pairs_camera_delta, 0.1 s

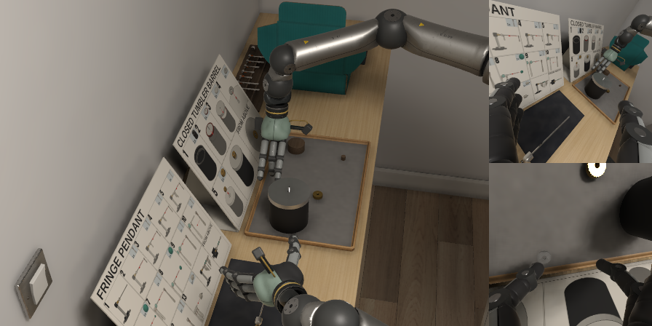R 83 3 1861, -1 89 45, -19 44 -88, 70, tips 0 -45 144, 23 103 129, 0 42 144, -23 102 130. L 35 193 1346, -28 -28 92, 85 -52 11, 126, tips 0 76 145, 23 -74 147, 0 -74 147, -23 -74 147. Base. Camera 1249, -3 -77 -64

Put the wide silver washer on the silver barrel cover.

R: position x=+3 y=-5 z=+17 rotation rx=+6.0 ry=-2.9 rz=-3.8 grip=-17 thumb thumb_x=+0 thumb_y=+10 thumb_z=-12 index index_x=+0 index_y=+0 index_z=+0 middle middle_x=+0 middle_y=-10 middle_z=-13 ring ring_x=+0 ring_y=+1 ring_z=-1 | L: position x=+0 y=+0 z=+0 rotation rx=+0.0 ry=+0.0 rz=+0.0 | base forward=+0 left=+0 turn_left=+0.0
